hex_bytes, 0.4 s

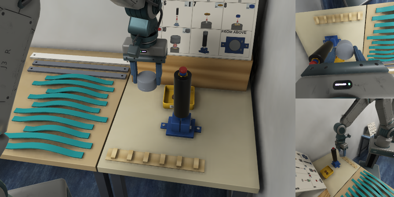R -28 541 662, 0 100 -4, -98 0 18, 55. Base. Camera 762, -3 68 73, 100 5 0

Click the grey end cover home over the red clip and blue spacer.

7374F651080583C7FD96C800800800
